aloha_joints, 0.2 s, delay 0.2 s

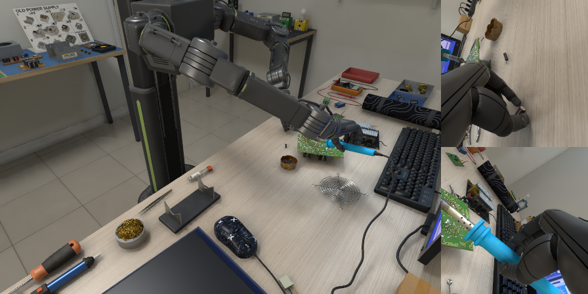R joints 90 26 -125 53 13 29 66, 706 -118 117, 40 25 -88, 32 87 39, 16, tips 13 23 104, 18 51 106, 4 51 106, -10 50 102, -23 47 92. L joints 68 43 -99 110 37 -42 21, 480 72 13, 24 13 -96, -46 89 1, 6, tips 13 -26 104, 13 -52 105, 6 -36 63, -9 -34 56, -18 -33 50. Torso joints 669. Base. Camera 689 -849 553, -39 72 -57, 88 48 -1
[1.182, 0.743, -1.734, 1.927, 0.643, -0.729, 0.361, 0.07, 0.013, -0.026, 0.104, 0.013, -0.052, 0.105, 0.006, -0.036, 0.063, -0.009, -0.034, 0.056, -0.018, -0.033, 0.050, 1.572, 0.454, -2.174, 0.930, 0.223, 0.502, 1.156, 0.19, 0.013, 0.023, 0.104, 0.018, 0.051, 0.106, 0.004, 0.051, 0.106, -0.010, 0.050, 0.102, -0.023, 0.047, 0.092, 0.669, 0.000, 0.000, 0.000]

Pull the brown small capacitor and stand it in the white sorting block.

[1.059, 0.701, -1.737, 2.021, 0.112, -0.974, 0.503, 0.09, 0.013, -0.025, 0.104, 0.012, -0.054, 0.106, 0.006, -0.036, 0.063, -0.009, -0.034, 0.056, -0.018, -0.033, 0.050, 1.570, 0.453, -2.174, 0.927, 0.223, 0.503, 1.155, 0.01, 0.013, 0.038, 0.100, 0.017, 0.043, 0.103, 0.004, 0.048, 0.104, -0.010, 0.048, 0.101, -0.023, 0.048, 0.092, 0.669, 0.000, 0.000, 0.000]
